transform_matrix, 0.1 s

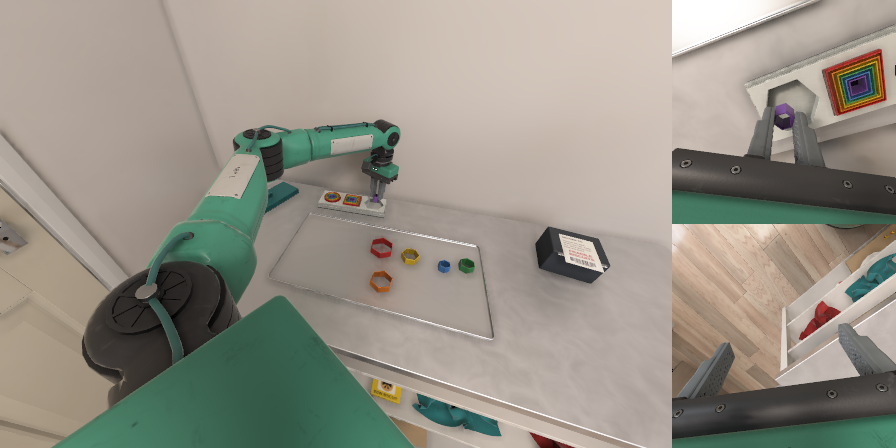R 430 -444 265, 0 0 -100, 0 100 0, 110. L 693 498 68, -1 -1 -100, -3 100 -1, 20. Base. Head 48 41. Camera 111 63 552, 51 56 -65, 74 -67 0
right matrix: -1.000 0.000 -0.002 0.430 0.000 1.000 0.001 -0.444 0.002 0.001 -1.000 0.265; gripper: 0.110
left matrix: -1.000 -0.028 -0.007 0.693 -0.028 1.000 -0.006 0.498 0.007 -0.006 -1.000 0.068; gripper: 0.020
base: 0.000 0.000 0.000
head: 0.836 0.712

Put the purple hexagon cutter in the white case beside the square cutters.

right matrix: -1.000 0.000 -0.001 0.430 0.000 1.000 0.001 -0.444 0.001 0.001 -1.000 0.265
left matrix: -0.999 -0.050 -0.010 0.695 -0.050 0.999 0.004 0.510 0.010 0.004 -1.000 0.062; gripper: 0.016
head: 0.835 0.712
